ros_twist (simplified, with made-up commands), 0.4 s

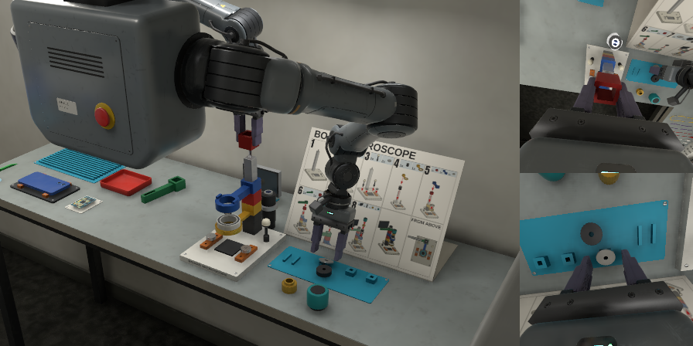R 412 -231 36, -23 5 -97, -5 100 6, 54. L 427 8 284, -1 0 -100, -1 -100 0, 39. Base. Camera -789 -844 914, 74 50 -44, 55 -83 -2

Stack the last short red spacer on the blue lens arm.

right_twist: {linear: {x: 0.000, y: 0.000, z: 0.000}, angular: {x: 0.00, y: 0.00, z: 0.00}}
right_gripper: {position: 0.054}
left_twist: {linear: {x: 0.001, y: -0.007, z: -0.056}, angular: {x: 0.00, y: 0.00, z: 0.00}}
left_gripper: {position: 0.029}
cmd_vel: {linear: {x: 0.000, y: 0.000}, angular: {z: 0.000}}
